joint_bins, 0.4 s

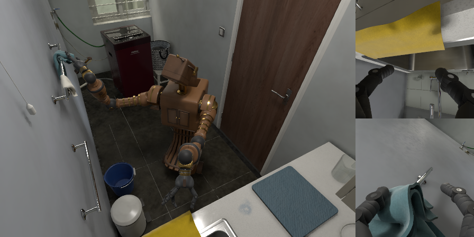R joints 69 63 95 -60 -82 156, 259 -750 1364, -44 -82 36, -69 5 -72, 79, tips 0 -49 145, 23 103 129, 0 47 147, -23 102 129. L joints 82 -1 49 -12 -84 -78, 876 271 1012, 72 19 -67, -26 97 0, 62, tips 0 41 145, 23 -103 129, 0 -39 146, -23 -101 131. Torso joints 478. Camera 1314 395 1998, -70 -24 -67, -32 95 -1

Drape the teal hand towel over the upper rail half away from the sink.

122 126 126 125 126 134 133 128 128 128 128 128 128 128 125 128 128 128 128 128 128 128 128 128 128 126 128 128 128 128 128 128 128 128 128 128 128 128 128
